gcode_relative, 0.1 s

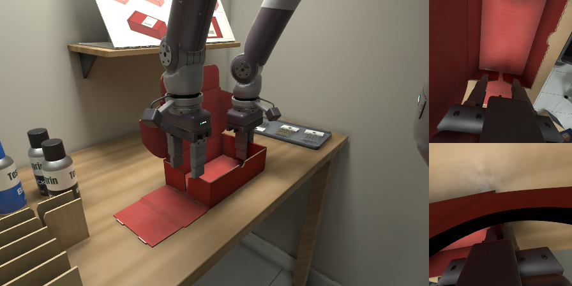R 490 -82 32, -1 -4 -100, 2 -100 4, 14. L 490 123 75, 1 -1 -100, -100 0 -1, 53. Base. Camera 129 446 347, 60 -68 -41, -75 -67 2

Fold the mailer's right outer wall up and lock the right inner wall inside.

T1 G91 G1 X0.1 Y-0.2 Z-1.5 A0.2 B0.0 C0.0 S13.1
